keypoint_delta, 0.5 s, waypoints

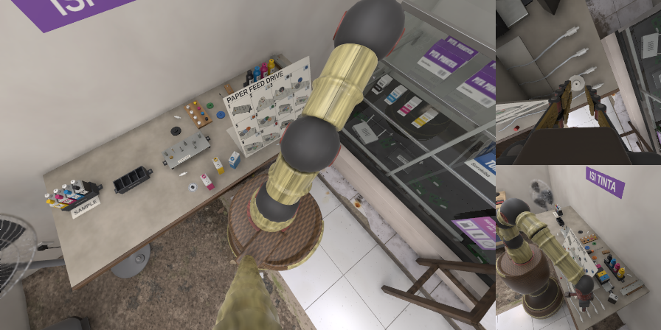R 387 722 664, 0 100 -1, 98 0 17, 30. Base. Camera 1651, -2 92 39, 100 2 0

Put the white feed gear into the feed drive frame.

R494553496501500501501499501
